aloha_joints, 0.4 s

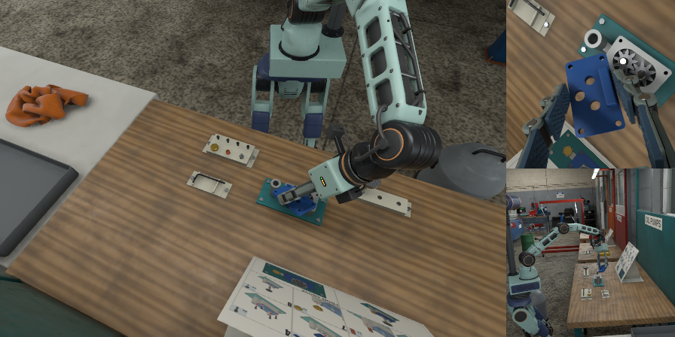R joints -7 51 -3 58 -21 83 -19, 627 -43 145, -15 -40 -90, -52 81 -27, 57. Torso joints 368. Base. Camera 888 -139 681, -52 -1 -85, -4 100 1
[-0.129, 0.894, -0.045, 1.013, -0.359, 1.451, -0.339, 0.41, 0.368, 0.000, 0.000, 0.000]

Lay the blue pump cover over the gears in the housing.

[-0.222, 0.943, -0.012, 1.009, -0.515, 1.584, -0.681, 0.34, 0.368, 0.000, 0.000, 0.000]
